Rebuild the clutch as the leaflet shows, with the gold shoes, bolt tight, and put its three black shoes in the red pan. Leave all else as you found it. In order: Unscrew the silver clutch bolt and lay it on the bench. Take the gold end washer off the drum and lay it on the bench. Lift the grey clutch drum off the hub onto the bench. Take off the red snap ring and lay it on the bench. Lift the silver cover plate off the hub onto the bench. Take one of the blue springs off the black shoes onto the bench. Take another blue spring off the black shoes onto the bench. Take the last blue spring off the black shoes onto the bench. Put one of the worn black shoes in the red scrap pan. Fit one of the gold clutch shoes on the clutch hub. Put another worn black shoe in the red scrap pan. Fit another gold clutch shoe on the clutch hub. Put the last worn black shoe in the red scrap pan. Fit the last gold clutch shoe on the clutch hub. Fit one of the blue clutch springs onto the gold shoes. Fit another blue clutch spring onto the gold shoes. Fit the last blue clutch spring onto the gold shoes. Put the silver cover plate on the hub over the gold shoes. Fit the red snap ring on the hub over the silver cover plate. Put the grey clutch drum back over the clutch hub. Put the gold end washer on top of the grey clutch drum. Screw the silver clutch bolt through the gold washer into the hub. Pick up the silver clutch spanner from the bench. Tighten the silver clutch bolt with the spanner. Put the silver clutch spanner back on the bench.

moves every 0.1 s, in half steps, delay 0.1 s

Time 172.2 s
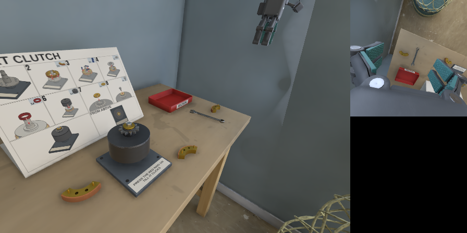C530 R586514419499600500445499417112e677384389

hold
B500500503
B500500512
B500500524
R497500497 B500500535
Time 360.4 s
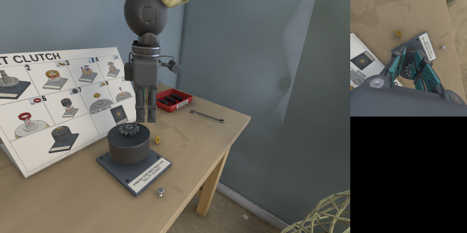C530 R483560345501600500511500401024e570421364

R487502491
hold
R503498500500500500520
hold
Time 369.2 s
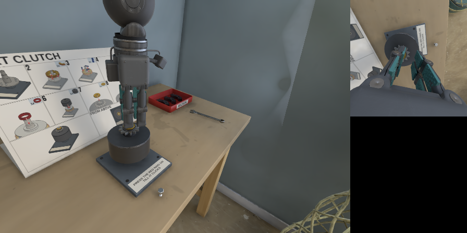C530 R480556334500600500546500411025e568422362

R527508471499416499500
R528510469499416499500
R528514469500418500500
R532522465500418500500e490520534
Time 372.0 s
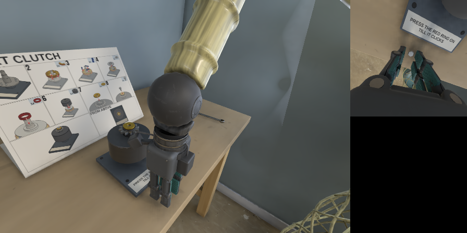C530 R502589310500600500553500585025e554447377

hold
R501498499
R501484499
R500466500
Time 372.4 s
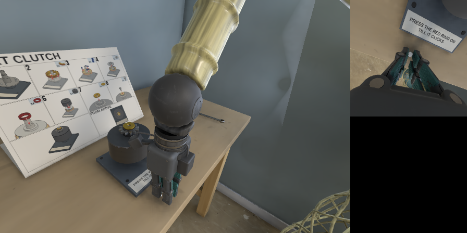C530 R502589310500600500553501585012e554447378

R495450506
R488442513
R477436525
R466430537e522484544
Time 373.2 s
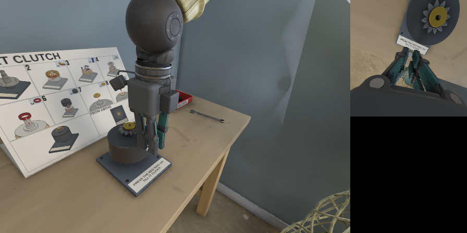C530 R490561323500600500553500585012e563438392

R451466553
R457492547
R463504540
R473506529
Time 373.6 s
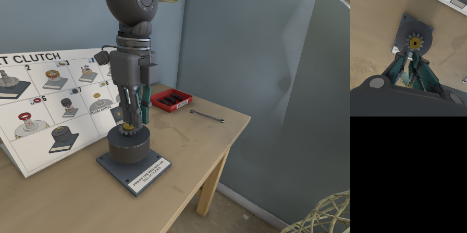C530 R480555334500600500553500585012e564440398

R486504515
hold
hold
hold
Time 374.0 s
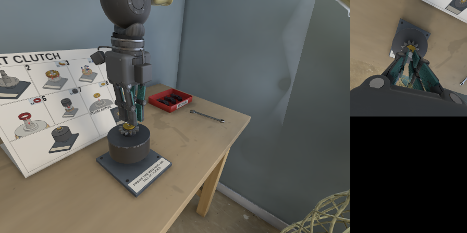C530 R478556337500600500553500585012e564442399

hold
R500502500
R500506500
R501508499
R501510499
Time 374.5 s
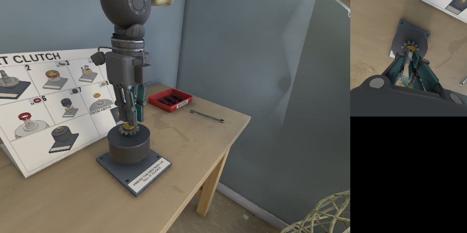C530 R477557338500600500553500585012e564442399

R501512499
R500512500
R500510500
R500510497
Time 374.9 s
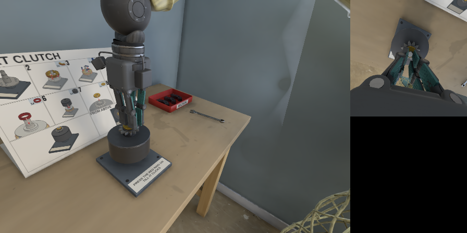C530 R478559338500600500553500585012e563443399

R500508497
R499500499
R500500497
hold
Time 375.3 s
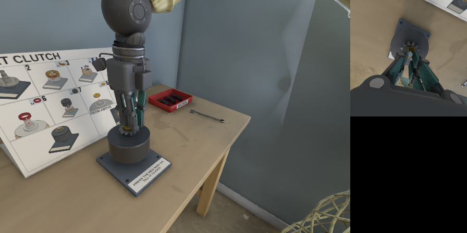C530 R478560338500600500553500585012e563443398

hold
R500500497
hold
R500500497500504500500
R497500494499542501500
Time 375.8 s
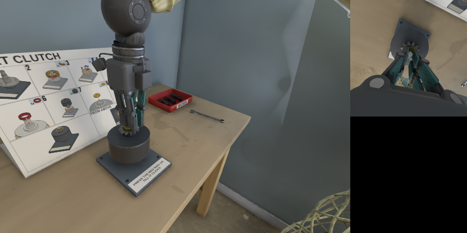C530 R478560338500600500553500585012e563443398

R495500490499584501500
R493500490500606500500
R490500491500612500500e499470442
R488500495501614501500e500472441
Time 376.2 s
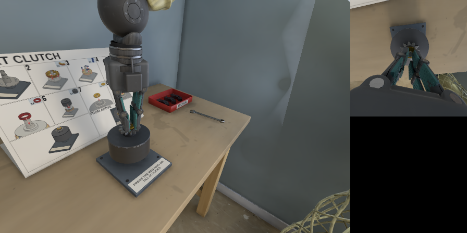C530 R476560336500600500593500538012e563438391

R489500498501612501500
R489500500500612500500
R489500500499612501500
R490500505501612501500
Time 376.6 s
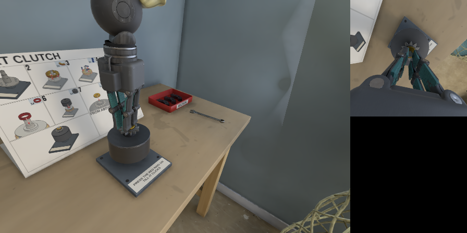C530 R474560337501600499590499456012e563433378

R492500506501610501500
R493500507501610501500
R495500509501612501500
R498500511501612501500
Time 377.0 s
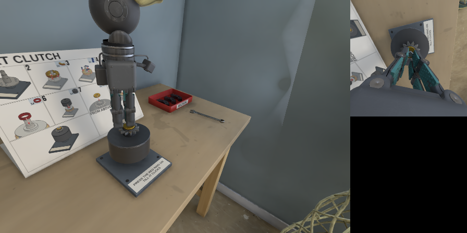C530 R472560338500600499528499404012e564428364

R500500511503612500500e507490433
R503500511503610500500
R505500510501610501500
R507500510501612501500
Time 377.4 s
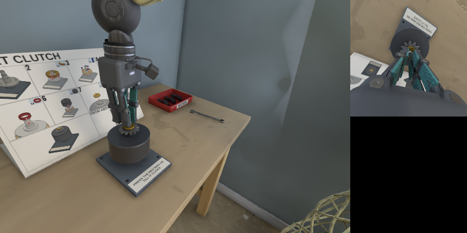C530 R472560341500600499447499415012e565426350

R510500507503612500500
R512500505503610500500
R511500502503606500500
R507500501501570499500
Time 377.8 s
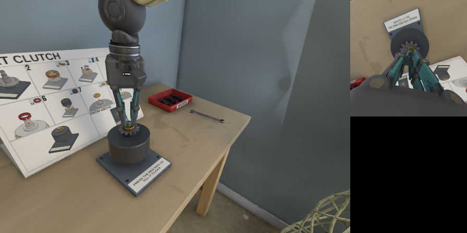C530 R474560342499600499404499473012e567425334

hold
hold
R501500501503500500500
hold
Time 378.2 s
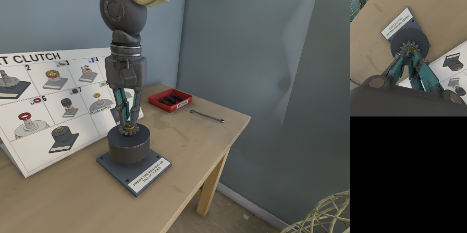C530 R475560342500600500400500503012e568426327

hold
hold
hold
R500500500500500500513
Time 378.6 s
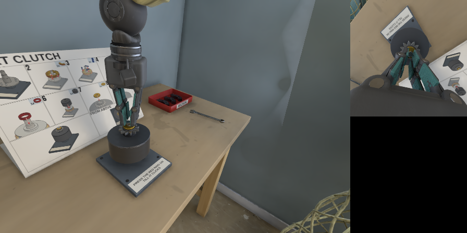C530 R475560342500600500400500504012e568427326

hold
hold
hold
R499500499500476500500
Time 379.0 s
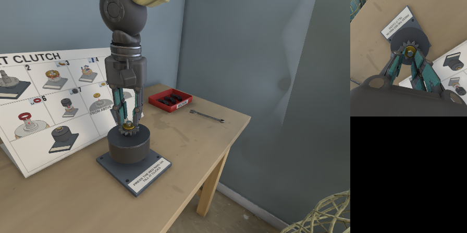C530 R475560342500600500400500504025e568427326

R494500497500430500500
R489500498499394499500
R488500495499382499500
R490498491500382500500
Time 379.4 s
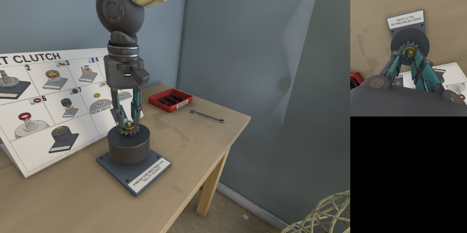C530 R473560342500600500414500449025e567426335

R492498488500382500500
R495498487500382500500
R498500487499380499500e491508584
R501500487499382499500e492512582
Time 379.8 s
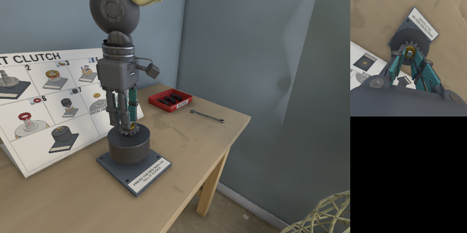C530 R472560339500600501486501401025e565426351

R502498489500382500500
R507498487500380500500
R509498487499380499500
R511502491499382499500
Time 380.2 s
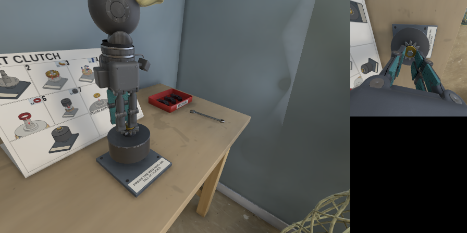C530 R473560337500600501568501427025e563429367

R513502495499382499500
R514500497500382500500
R514498499500382500500e499532572
R513498501500382500500
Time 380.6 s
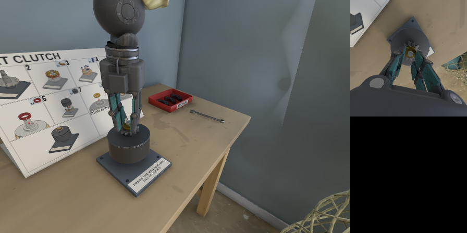C530 R475560336500600500600500507025e563434382

R512500505499384499500
R510502507499396499500
R506500505500424500500
R504498501500456500484
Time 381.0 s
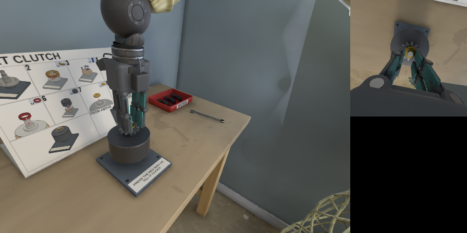C530 R477560337500600500569500572025e563441396

R503500500500480500500
hold
hold
hold
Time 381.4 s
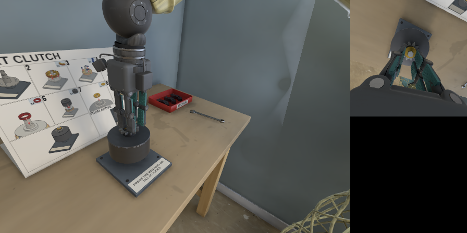C530 R478560337499600500552500585025e563443399

R501498499
R500498497500518500500
R495498493500560500500e497486473
R493498490500596500500e497476456
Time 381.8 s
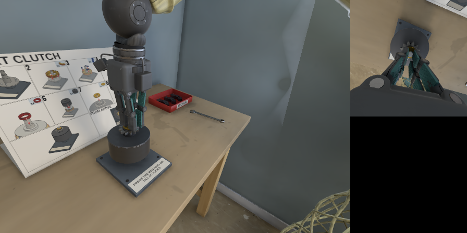C530 R478560337500600500562500579012e563442398

R490498491500610500500e499468445
R490498493500612500500e499468439
R488498495501612501500e500470438
R489498498501612501500e503470435
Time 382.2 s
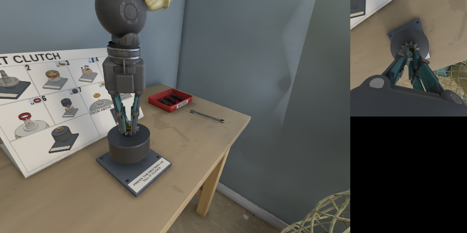C530 R475560336500600500600500509012e562437387

R489498500501612501500
R489498503501612501500
R490498505501612501500
R493498507501610501500
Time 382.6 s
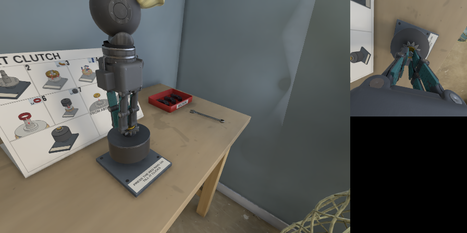C530 R473560337500600500580500440012e563431373

R495498509501612501500
R496498510501612501500
R499498510501612501500e506488435
R502498510501610501500
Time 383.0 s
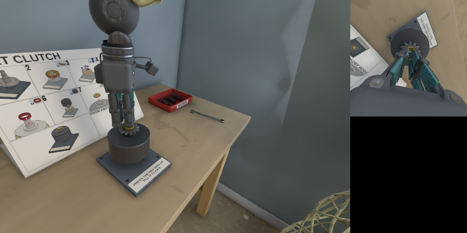C530 R472560339500600499509499400012e564427359

R505498510501612501500
R506500508503612500500
R509498505503610500500
R510498504503610500500
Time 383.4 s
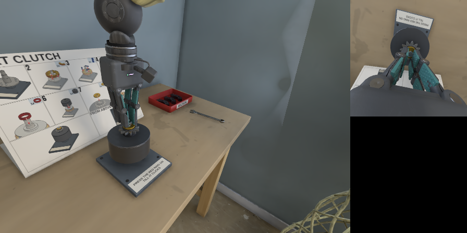C530 R473560342500600499425499434012e565425344

R511498502500612500500
R510498501500594500500
R506498500503550500500
R501498499503516500500
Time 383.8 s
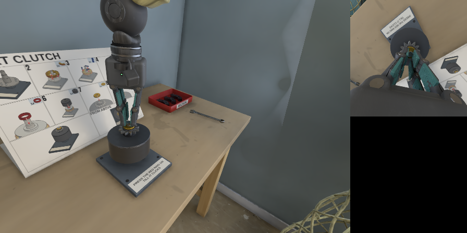C530 R475560342499600499400499501012e567426329

hold
hold
R500500500500500500500
hold
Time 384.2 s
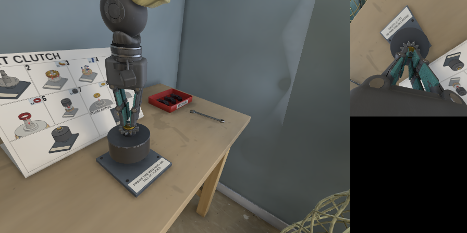C530 R475560342500600500400500505012e568427327

hold
hold
R500500500500498500513
hold
hold
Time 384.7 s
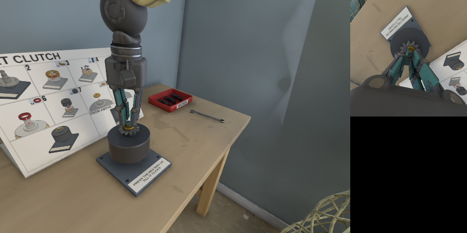C530 R475560342499600500400499505022e568427327

hold
R501500499500486500500
R497500497500446500500
R493498499499406499500
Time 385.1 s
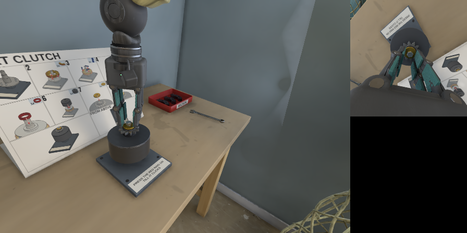C530 R475560342499600500400499496025e568426327

R489498498499386499500
R488500495500382500500
R491498489500380500500
R494498486500380500500
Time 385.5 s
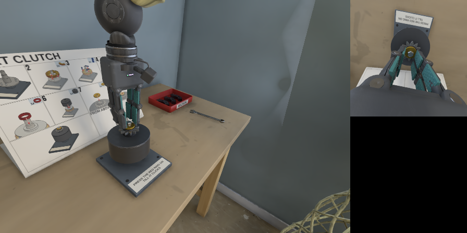C530 R473561341500600500437500423025e566425342

R497498486500382500500
R500500489500382500500
R501500487500380500500
R505500486499382499500
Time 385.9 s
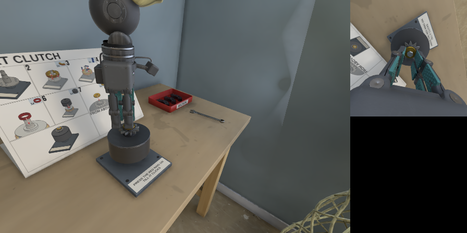C530 R472560339500600500521500402025e564427358

R508500488499382499500e495520577
R510500493500382500500e496524578
R511500494500382500500
R514500494499382499500
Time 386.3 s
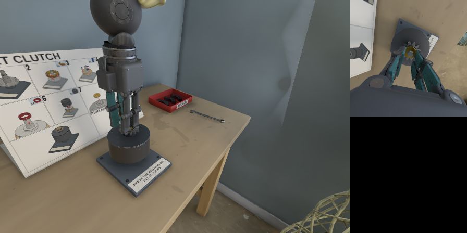C530 R473560337500600500584500446025e563431374

R514498497499380499500
R514498502500382500500
R512500505500384500500
R512502505500388500500e498536561
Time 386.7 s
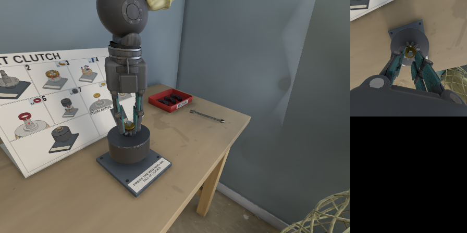C530 R476560336500600500591500541025e563437388

R506500505500414500500e498532550
R504498504500444500484
R504500501500472500500
R503500497500490500500
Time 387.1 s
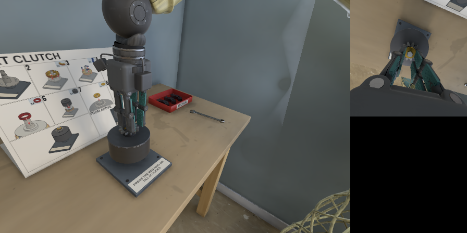C530 R478560338499600500554500584015e563443398

hold
R500500497499506499500
R497500494499542499500
R494500492500586500500
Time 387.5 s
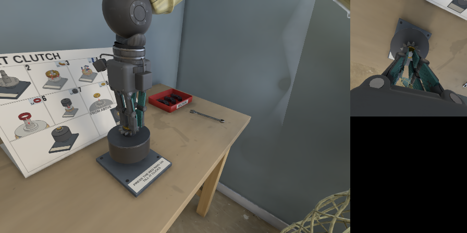C530 R478560338500600500557500582012e563443399

R493500490501608501500
R490500493500612500500e499470442
R488500495500612500500e499474442
R489500498500612500500e500472438
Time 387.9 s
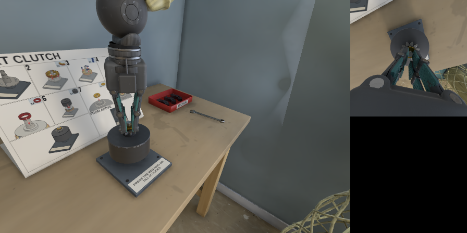C530 R476560336500600499598500517012e563437388

R489500500501612501500e502472436
R490500502501612501500
R490500505501612501500
R492500506501612501500
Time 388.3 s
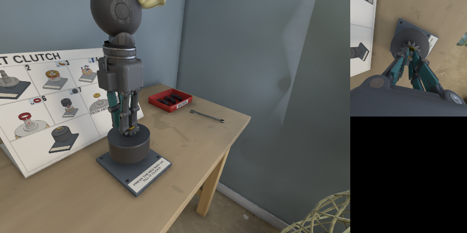C530 R473560337500600499579500438012e563432375

R495500509501612501500
R496500510501610501500
R499500510501610501500
R500500511501610501500
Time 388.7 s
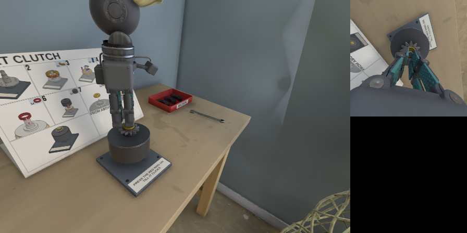C530 R472560339500600499517499401012e564427361

R505500510501612499500
R507500510501612499500
R509500508503610500500e510496430
R510500507503610500500e510500427
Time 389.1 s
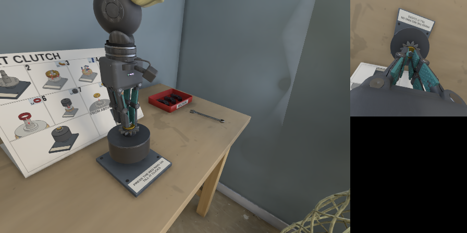C530 R473560341500600499430499428012e565425346

R513500504503612500500e509504422
R514500502503606500500e511506423
R510500501501568499500e506506449
R506500500501526499500
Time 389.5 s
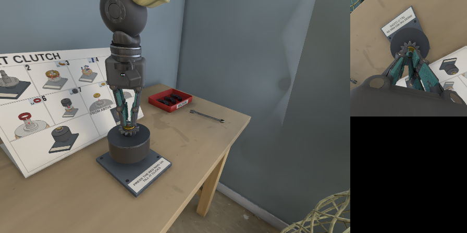C530 R475560342499600500400499499012e567426331

R503500500
hold
R503500500500498500513
hold
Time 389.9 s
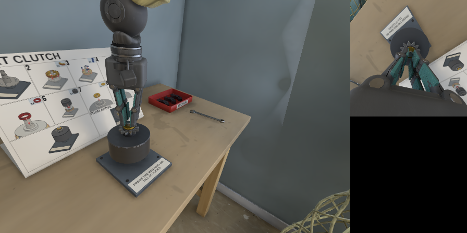C530 R475560342499600500400499504012e568426328

hold
hold
R499500499501494499500
R494500500501454499500
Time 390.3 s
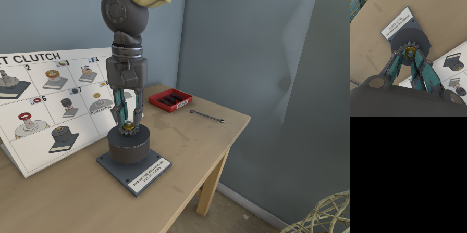C530 R475560342499600500400499504025e568426328

R490500499500408500500
R489500498499386499500
R490498493499382499500
R490498488500382500500
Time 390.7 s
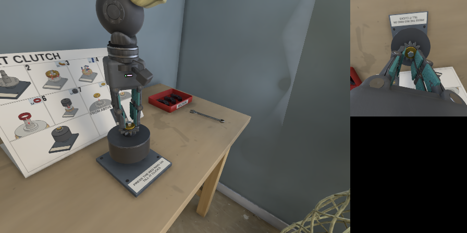C530 R473561342500600500420500440025e566426338

R494498486500380500500
R497498486500380500500
R500500489497382500500
R501500487499382499500
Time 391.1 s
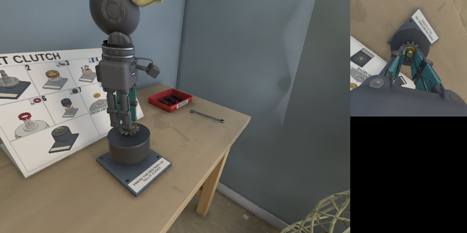C530 R472560339500600501486501401025e564426354

R504500487500382500500e495518577
R507500487500382500500
R511500491499382499500
R511500494499380499500
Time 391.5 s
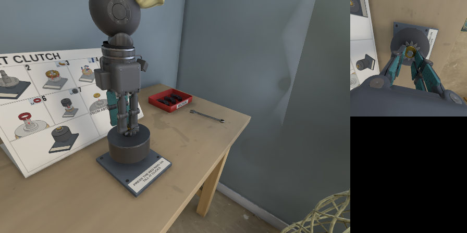C530 R473560337500600500576500435025e563430370

R513500495500382500500
R514500497500382500500
R514498499500382500500
R513500504499382499500e500536571
